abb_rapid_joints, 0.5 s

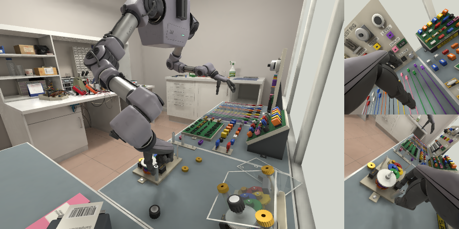R joints -6 46 75 85 -84 -109, 293 -488 58, 1 1 -100, -1 100 1, 12, tips 15 27 124, 22 65 126, 5 43 70, -11 40 63, -27 37 57. L joints -46 20 133 -4 -36 23, 290 320 189, 24 0 -97, -97 0 -24, 96, tips 15 12 123, 26 -105 124, 5 -106 125, -16 -106 122, -40 -102 103. Torso joints 575. Base. Camera 576 -824 391, -52 80 -31, 84 54 -1
T_ROB_R: MoveAbsJ [-5.8,45.5,74.7,84.8,-83.6,-109.5], vmax, fine, tool0;
T_ROB_R: g_MoveTo 11.9;
T_ROB_R: Set_thumb [14.7,27.2,124.3];
T_ROB_R: Set_index [22.1,65.3,125.8];
T_ROB_R: Set_middle [5.0,42.9,70.4];
T_ROB_R: Set_ring [-11.3,39.8,63.2];
T_ROB_R: Set_little [-27.0,37.3,56.8];
T_ROB_L: MoveAbsJ [-46.3,20.4,132.6,-4.1,-35.9,23.3], vmax, fine, tool0;
T_ROB_L: g_MoveTo 96.0;
T_ROB_L: Set_thumb [15.0,12.0,123.1];
T_ROB_L: Set_index [25.9,-105.4,124.4];
T_ROB_L: Set_middle [5.0,-106.2,125.3];
T_ROB_L: Set_ring [-16.1,-106.3,121.7];
T_ROB_L: Set_little [-39.7,-102.0,103.2];
Set_torso [575.0];
Set_base [0.0,0.0,0.0];

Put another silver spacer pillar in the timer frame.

T_ROB_R: MoveAbsJ [-9.3,49.9,81.0,89.1,-82.1,-105.5], vmax, fine, tool0;
T_ROB_R: g_MoveTo 11.6;
T_ROB_R: Set_thumb [14.4,27.7,124.3];
T_ROB_R: Set_index [22.4,65.4,125.8];
T_ROB_R: Set_middle [5.0,43.2,73.7];
T_ROB_R: Set_ring [-11.4,40.4,66.0];
T_ROB_R: Set_little [-27.2,37.9,59.3];
T_ROB_L: MoveAbsJ [-46.3,20.3,132.6,-4.1,-35.9,23.2], vmax, fine, tool0;
